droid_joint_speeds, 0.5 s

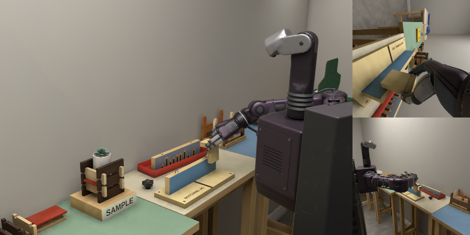R joints 96 59 -100 120 101 -29 -74, 482 -69 136, 67 25 -70, -35 94 0, 47, tips 12 14 104, 20 75 107, 6 71 105, -8 36 47, -18 35 43. Torso joints 623. Base. Camera -636 802 641, 81 -51 -28, -53 -85 1

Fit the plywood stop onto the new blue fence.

[-0.05, -0.01, -0.01, 0.00, -0.05, 0.04, -0.02, 0.61, 0.000, 0.000, 0.000, 0.000, 0.000, 0.000, 0.000, 0.000, 0.000, 0.000, 0.000, 0.000, 0.000, 0.000, 0.000, 0.000, 0.000, 0.000, 0.000]
